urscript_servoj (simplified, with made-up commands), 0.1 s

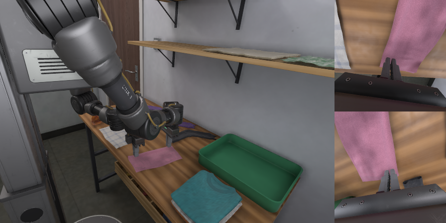R joints 26 -11 -29 57 -41 -83 -110, 480 10 32, -1 0 -100, -2 100 0, 4. L joints 5 1 -65 93 53 -97 14, 296 15 30, 0 0 -100, 4 -100 0, 4. Torso joints 935. Base. Camera 57 -663 585, 47 78 -41, 87 -49 5
right: servoj([0.4606, -0.1843, -0.5072, 0.9908, -0.7175, -1.4556, -1.9173])
right: rq_move(246)
left: servoj([0.0951, 0.0196, -1.1283, 1.6149, 0.9284, -1.6871, 0.2382])
left: rq_move(246)
set_torso([0.935])
set_base([0.000, 0.000, 0.0000])

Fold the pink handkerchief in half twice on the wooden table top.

right: servoj([0.4424, -0.1801, -0.4770, 1.0358, -0.7338, -1.4811, -1.8415])
right: rq_move(234)
left: servoj([0.1053, 0.0270, -1.1424, 1.6279, 0.9319, -1.7026, 0.2495])
left: rq_move(236)
set_base([0.000, 0.000, -0.0001])
